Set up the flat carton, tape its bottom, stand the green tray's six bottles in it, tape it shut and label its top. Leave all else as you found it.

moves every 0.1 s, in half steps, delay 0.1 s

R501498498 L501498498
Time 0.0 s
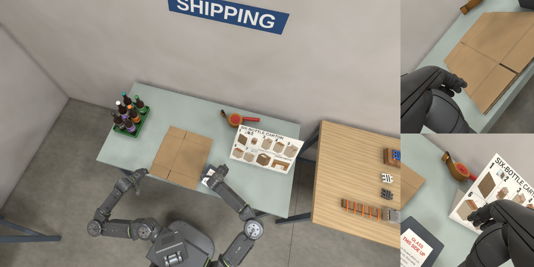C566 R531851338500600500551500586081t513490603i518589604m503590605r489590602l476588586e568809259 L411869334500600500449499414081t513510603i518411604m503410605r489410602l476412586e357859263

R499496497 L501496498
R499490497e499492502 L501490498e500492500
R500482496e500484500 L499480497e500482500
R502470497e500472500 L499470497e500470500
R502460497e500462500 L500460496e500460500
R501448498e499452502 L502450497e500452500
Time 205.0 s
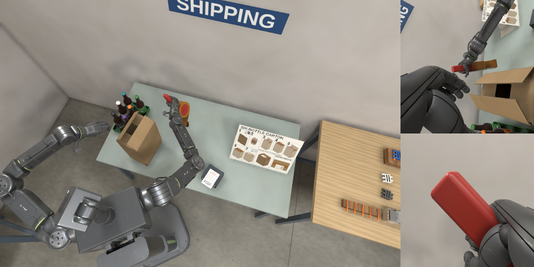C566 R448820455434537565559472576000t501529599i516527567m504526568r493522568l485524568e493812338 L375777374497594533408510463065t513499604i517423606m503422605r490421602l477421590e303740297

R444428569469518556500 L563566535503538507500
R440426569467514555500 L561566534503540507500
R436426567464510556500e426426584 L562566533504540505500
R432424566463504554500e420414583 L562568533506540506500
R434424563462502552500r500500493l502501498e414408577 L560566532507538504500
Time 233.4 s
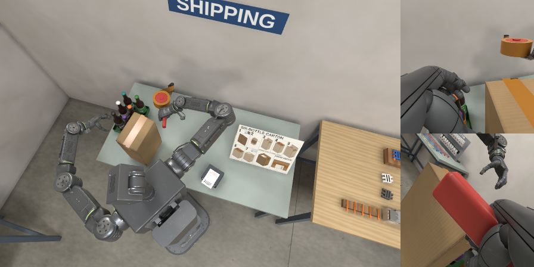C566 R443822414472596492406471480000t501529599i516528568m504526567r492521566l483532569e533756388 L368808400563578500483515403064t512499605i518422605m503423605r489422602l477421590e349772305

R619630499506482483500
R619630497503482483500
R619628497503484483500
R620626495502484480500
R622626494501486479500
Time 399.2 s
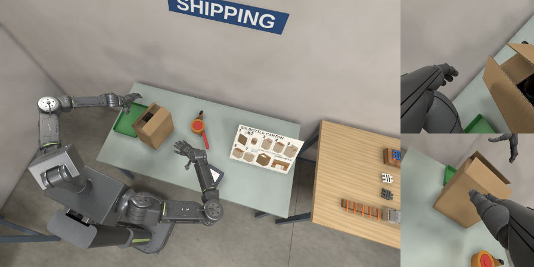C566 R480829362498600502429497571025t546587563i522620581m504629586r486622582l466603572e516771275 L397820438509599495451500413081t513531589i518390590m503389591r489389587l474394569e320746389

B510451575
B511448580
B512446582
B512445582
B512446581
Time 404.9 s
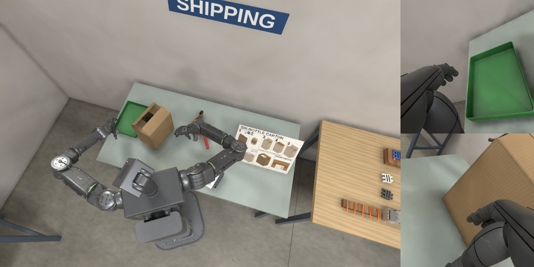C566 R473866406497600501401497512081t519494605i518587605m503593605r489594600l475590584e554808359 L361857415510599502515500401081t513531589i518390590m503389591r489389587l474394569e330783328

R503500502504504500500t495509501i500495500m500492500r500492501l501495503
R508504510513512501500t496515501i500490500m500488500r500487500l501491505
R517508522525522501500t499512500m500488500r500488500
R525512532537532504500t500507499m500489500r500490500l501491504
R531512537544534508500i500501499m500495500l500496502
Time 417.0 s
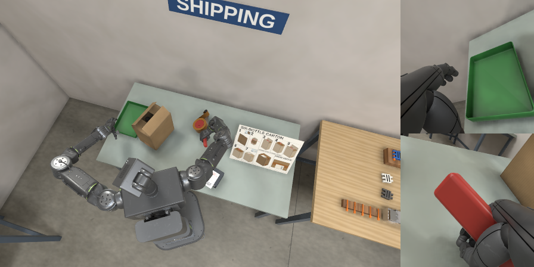C566 R511902411506597478404500473000t512535598i518538600m504537599r497519569l485529577e535810376 L361857415510599502515500401081t513531589i518390590m503389591r489389587l474394569e330783328

R501496498503500499500t495488503i498488491l506497494
Rt499500501i501499499
Ri500511508l506498494
hold
hold
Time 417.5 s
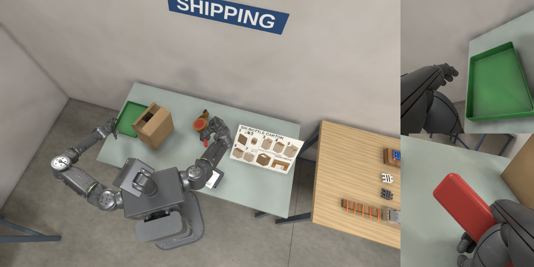C566 R511902411506597478404500473001t506521601i517532596m503539599r497518567l487526574e536810376 L361857415510599502515500401081t513531589i518390590m503389591r489389587l474394569e330783328

Rt501501500i500496496m501491491r495502498l502500496
Ri500494494m501487489l503498494
Ri500496496m501488489
Ri500501500m500491488r498501497
Rr498501497l505499495
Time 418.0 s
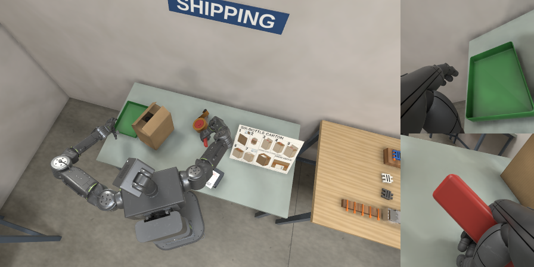C566 R511902411506597478404500473000t507521601i516531593m505527589r493520567l485525572e536810376 L361857415510599502515500401081t513531589i518390590m503389591r489389587l474394569e330783328

Rm500496491r498501497
Rm500498492r498501497
Ri500499500r497501497
hold
hold
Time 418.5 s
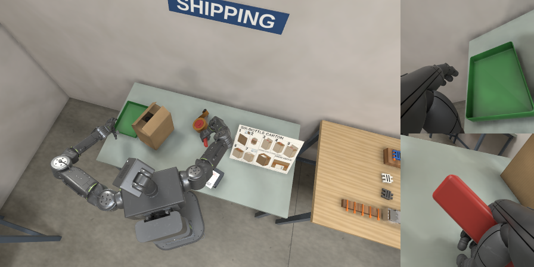C566 R512902411506597478404500473000t507521601i517532595m505523577r491521567l484525571e536810376 L361857415510599502515500401081t513531589i518390590m503389591r489389587l474394569e330783328

Rt497502499i500497495m500501494r503501494l503499494
Ri499495494m500500493l503498494
Ri499497496m500500494
Ri499500500m500501494l503499496
Ri500502502r501500494
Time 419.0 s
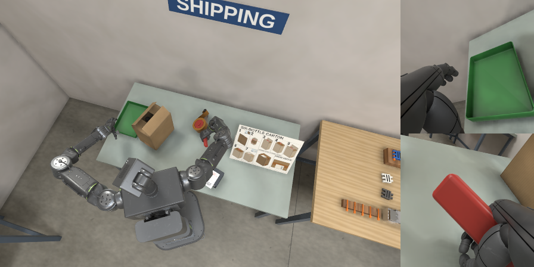C566 R511902411506597478404500473000t504523600i516528589m505523570r493522566l484525569e536810376 L361857415510599502515500401081t513531589i518390590m503389591r489389587l474394569e330783328

Rm500502495
Rm500501494r502501493
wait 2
Rt495501499i500497495m500502494r499501494l502499494
Rl502499493
hold
Ri500501501
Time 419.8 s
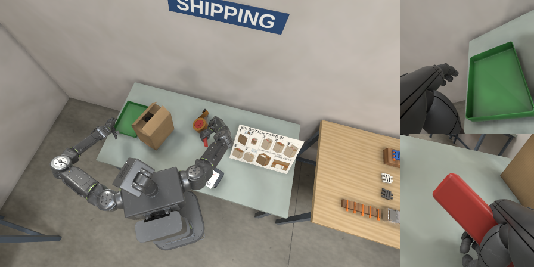C566 R512902411506597478404500473000t500524599i516527587m505525567r493522566l484525567e536810376 L361857415510599502515500401081t513531589i518390590m503389591r489389587l474394569e330783328

Rm500501494r500500493l503498495
Ri500502502
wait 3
Rt496502498i500497494r500501494l503499493
hold
Ri500498496l503498493
Ri500501501
Ri500502502l503498493
Ri500502502r500500493
hold
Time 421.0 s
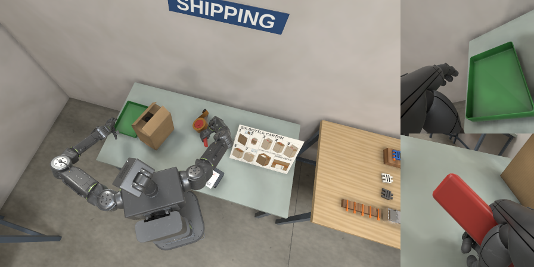C566 R511902411506597478404500473000t496526597i516528585m505525567r493522565l483525567e536810376 L361857415510599502515500401081t513531589i518390590m503389591r489389587l474394569e330783328

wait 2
Rt502510501i500497493r500501494l503499493
Rt507523497
Rt510528491i500498495
Rt513531485i500501501r500500493
Rt512530483i500502503l503498492
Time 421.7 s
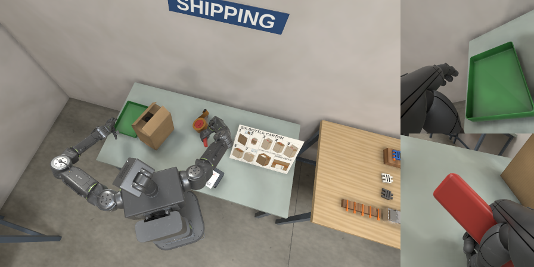C566 R511902411506597478404500473000t499535598i516526579m505528568r493523566l483525567e535810376 L361857415510599502515500401081t513531589i518390590m503389591r489389587l474394569e330783328

Rt511529483
Rt509528483m500498495
hold
Rt509527484
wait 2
R499484497
R499472497
R499452497
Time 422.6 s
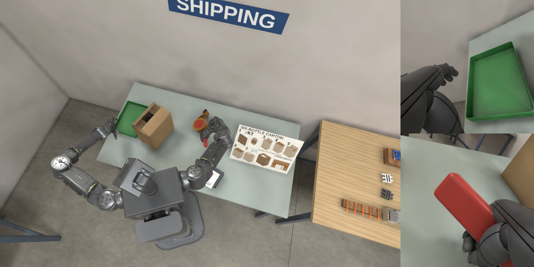C566 R511902411506597478404500473000t501541594i516528582m505530568r493523566l484526567e536810376 L361857415510599502515500401081t513531589i518390590m503389591r489389587l474394569e330783328

R499438497
R498426499
R499422497
R499430497m500497496
R499442497
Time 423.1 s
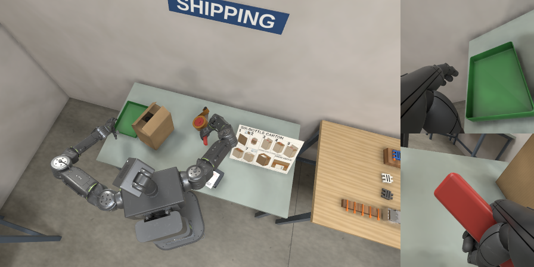C566 R511891411507597478404500473000t502541594i516528582m505530568r493523566l484526567e542801375 L361857415510599502515500401081t513531589i518390590m503389591r489389587l474394569e330783328

R499462497e511478502
hold
hold
Rm500497497
hold
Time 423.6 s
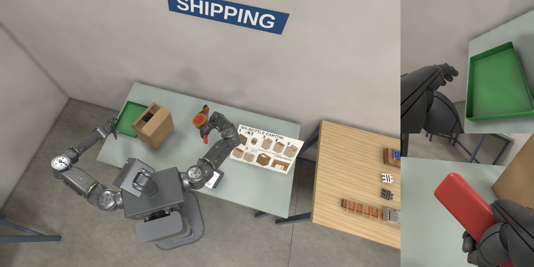C566 R511884411506597478404500473000t502541594i516528582m505530568r493523566l484526567e545796374 L361857415510599502515500401081t513531589i518390590m503389591r489389587l474394569e330783328

hold
R512482488
R523466477
R545444457504500500500
R557428443
R558428439
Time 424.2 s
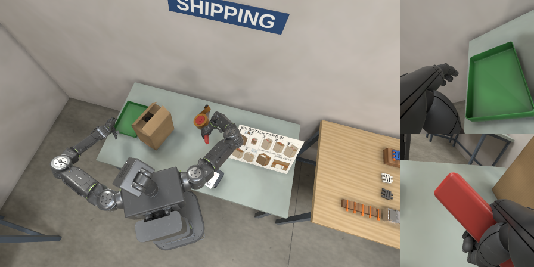C566 R514881409506597478404500473000t502541594i516528582m506530568r493523566l484526567e549794371 L361857415510599502515500401081t513531589i518390590m503389591r489389587l474394569e330783328

R549438446
R532458463
hold
hold
hold
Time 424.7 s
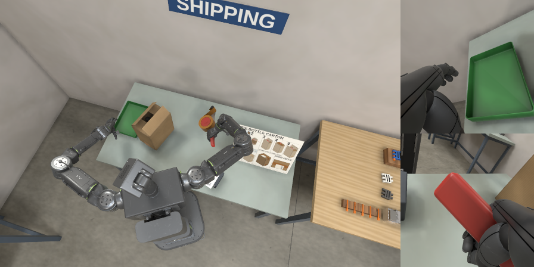C566 R523871400506597479404500473000t502541594i516528582m506530568r493523566l484526567e559788360 L361857415510599502515500401081t513531589i518390590m503389591r489389587l474394569e330783328

hold
hold
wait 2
B501503499
B503513497
B506528493
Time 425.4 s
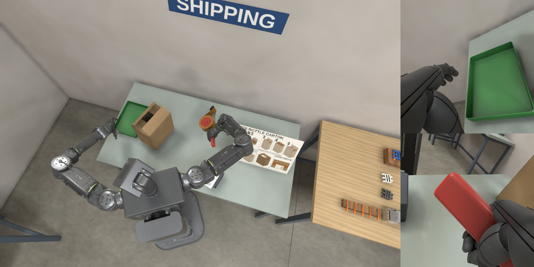C566 R523871400506597478404500473000t502541594i516528582m506530568r493523566l484526567e559788359 L361857415510599502515500401081t513531589i518390590m503389591r489389587l474394569e329783328

R492492498504500500500 B509542489
B512552487
B514559486
R498496499 B514561485
B514559485
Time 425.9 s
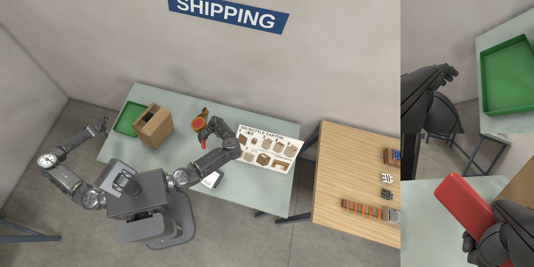C566 R505870396506597478403500477000t502541594i516528582m506530568r493523566l484526567e540788354 L343857417510599502511500401081t513531589i518390590m503389591r489389587l474394569e309783332

B512553486
B510543489
R504498498 B507529492
B504514497
hold
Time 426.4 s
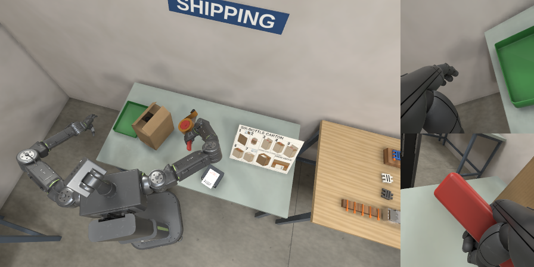C566 R484870393505597478402501481000t502541594i516528582m506530568r493523566l484526567e518788350 L323858421511599501507500400081t513531589i518390590m503389591r489389587l474394569e286783337

hold
hold
hold
hold
hold
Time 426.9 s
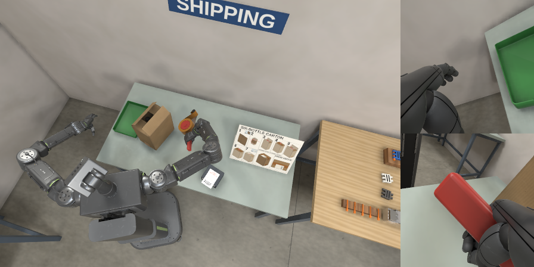C566 R485871393504597478402500481000t502541594i516528582m506530568r493523566l484526567e517788350 L324857421510599501507500400081t513531589i518390590m503389591r489389587l474394569e285783338

hold
hold
hold
hold
hold
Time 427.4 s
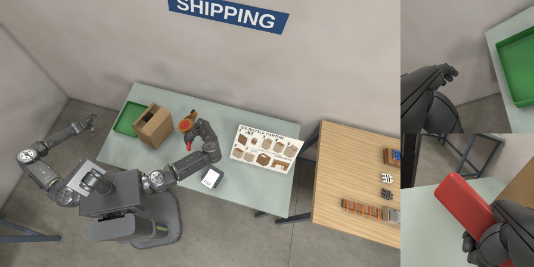C566 R484871393504597478402500481000t502541594i516528582m506530568r493523566l484526567e517788350 L324857421510599501507500400081t513531589i518390590m503389591r489389587l474394569e285783338

R502478515509508501500 L508492498502506501500t500496504i500504504m500504504r500504504l501503504
R506458536515518502500 L521484496503512502500t500490508i500510508m500510508r500510508l502508509
R512432566524534507500 L539472498505522503500t500489509i500513509m500512509r500511509l502509510
R515414588531546511500 L553462497504530505500t500491506i500514509m500513508r500511508l502510509
R512406601533554520500 L564456499504534505500t500495503i500513507m500512507r500511507l501510508
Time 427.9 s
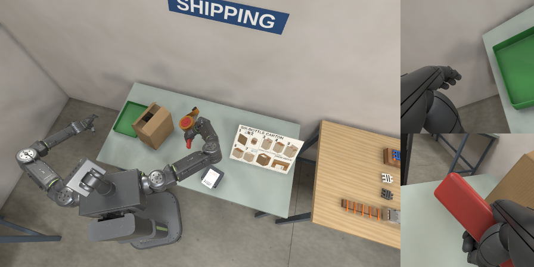C566 R485867398502598482401500488000t502541594i516528582m506530568r493523566l484526567e518787348 L326856422509600502502502400081t513524596i518399597m503398598r489398594l476401577e285782338

R510404604532558524500 L570454500506536506500t500497502i500511506m500512505r500512505l500510507
R505410601531558530500 L573452502507538504500t500496503i500511504m500511503r500512503l500510506
R503414600529558534500 L573452502507538504500t500494503i500510502m500511501r500511501l500509505e526468527
R498418597526556539500 L576450501507538504500t500492503i500506500m500506500e527470528
R497422594523556539500 L576450501509538505500t500490503i500503499m500505500r500506500e527468525
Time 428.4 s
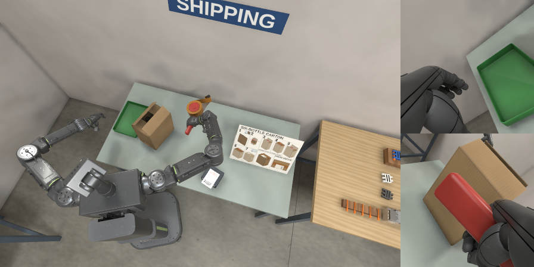C566 R486850418484599502404484523000t502541594i516528582m506530568r493523566l484526567e520785345 L339847422507600503478505402081t513515601i517418606m503416605r489416602l476416588e288778341

R497428590519556542500 L578450502510538503500t500489502i500504499m500505500r500505500l500502501
R495432586515554544500 L577450504511538502500i500503500l500503501
R496436584514554546500 L580450504511538502500t500492500
R495438581512552547500 L581450505511538502500t500494501i500503501
R496442580509552547500 L581452505511536502500t500497500i500501500
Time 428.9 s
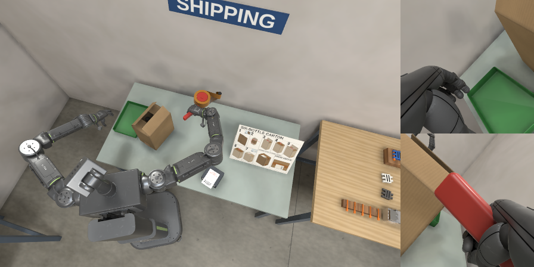C566 R485838434463591519423458549000t502541594i516528582m506530568r493523566l484526567e519786346 L353839424505600507457509410067t513502604i517423605m503423605r489423602l477421590e293773346

R496446577506552548500 L583452506511536502500
R495450574502550550500 L582454503511536502500i500499500e543486533
R494454571500550551500 L582458503511538502500e541488529
R493458570499548553500 L581460502511538502500
R494460569497546552500 L577464500511538502500
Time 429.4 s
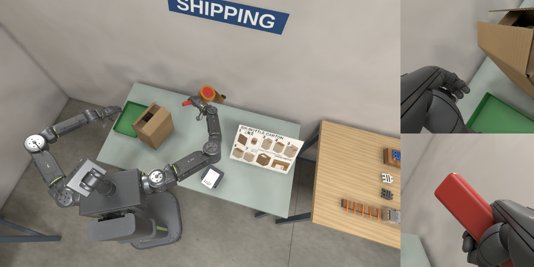C566 R483827452443573538465436569000t502541594i516528582m506530568r493523566l484526567e517788350 L370829426506599513435513426062t513498604i517424605m503423605r489423602l477422590e300770352

R493464566494546552500 L574466498510538503500
R491466565490544552500 L570470496510538503500
R490472564487544553500 L569472495510538503500
R488476563485542552500 L563476492510538503500
R486480562484540553500 L559480491509536505500
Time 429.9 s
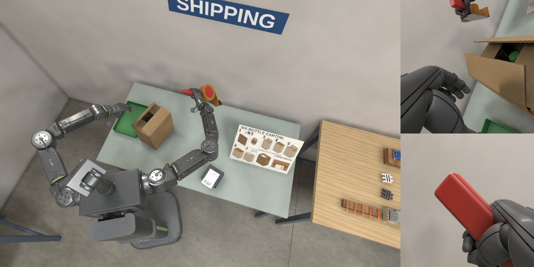C566 R482820465434555552506435576000t502541594i516528582m506530568r493523566l484526567e514792354 L383824426507598517419515443062t513498604i517424605m503423605r489423602l477422590e308771357

R484482558483538551500 L556484489510536506500
R484488546484532542500 L552486487510536506500
R486492536487524534500 L548488487510536506500e539514521
R485494528488520528500 L545488483510536506500e535510516
R482492529488518528500 L543490484512536507500
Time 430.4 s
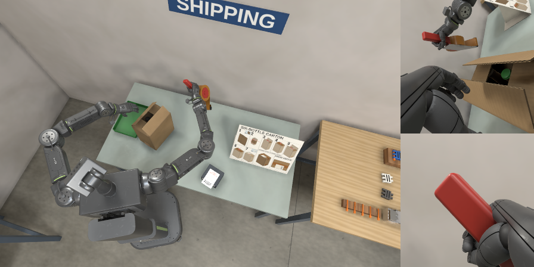C566 R480816477432537564546454576000t502541594i516528582m506530568r493523566l484526567e508801359 L396820425508597521406514468062t513498604i517424605m503423605r489423602l477422590e314774361

R478492536484522535500 L541492483512536507500
R476492544480526544500 L538494483512536507500
R473496549476532551500 L535494481512536507500
R471500552473534556500 L532494482512536507500
R463502554470536557500 L531494479512536507500
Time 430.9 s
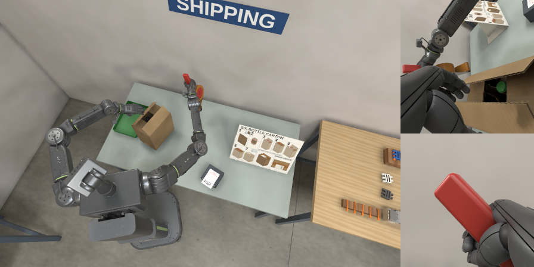C566 R476814486433527569565475572000t502541594i516528582m506530568r493523566l484526567e495817364 L404819423508596526401511492062t513498604i517424605m503423605r489423602l477422590e320776364

R453500556470534557500e370502569 L531496479513536506500
R440494557470534557500e371476572 L530496478515536507500
R433490558472534553500e378452571 L527496479515536507500
R431486552477530547500 L523498481513532506500
R438486542480526537500 L518496485510524503500
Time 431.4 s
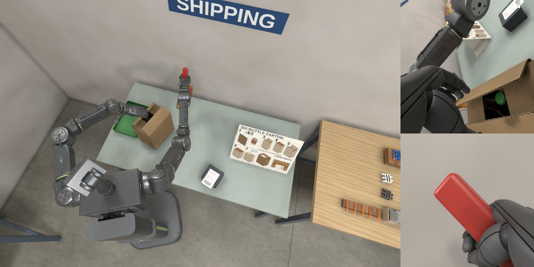C566 R468814497441517579580516557000t502541594i516528582m506530568r493523566l484526567e472820375 L410818420511594532402506516062t513498604i517424605m503423605r489423602l477422590e325778365

R455486524 L511498490506516501500
R470488510493510512500
L501498494
R493492496
R498494496496500500500
